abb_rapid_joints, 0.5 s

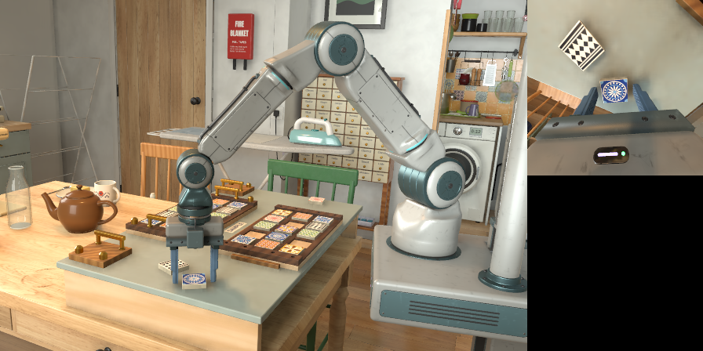R joints -34 39 -7 100 7 42 90, 524 251 128, 0 0 -100, -92 -39 0, 64. Torso joints 516. Base. Camera 201 1093 556, 21 -95 -23, -97 -23 4
MoveAbsJ [-33.7,39.0,-7.2,99.7,6.9,41.6,89.9], vmax, fine, tool0;
g_MoveTo 64.4;
Set_torso [515.5];
Set_base [0.0,0.0,0.0];

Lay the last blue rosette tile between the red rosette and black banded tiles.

MoveAbsJ [-33.7,39.1,-7.2,99.7,6.9,41.6,89.9], vmax, fine, tool0;
g_MoveTo 38.4;
